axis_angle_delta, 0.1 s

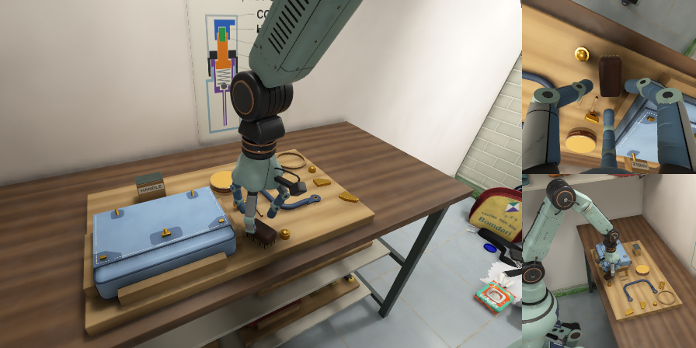R 378 88 83, 0 1 -100, 14 99 1, 51, tips 0 -34 147, 29 17 146, -29 16 146. Base. Camera 12 278 462, 73 -40 -56, -45 -89 4

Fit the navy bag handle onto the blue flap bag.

position: 0.5 -0.3 1.9; rotation: -0.19 0.93 -0.32 0.1; gripper: 5.1; thumb: 0.0 0.0 0.0; index: 0.0 0.0 0.0; middle: 0.0 0.0 0.0
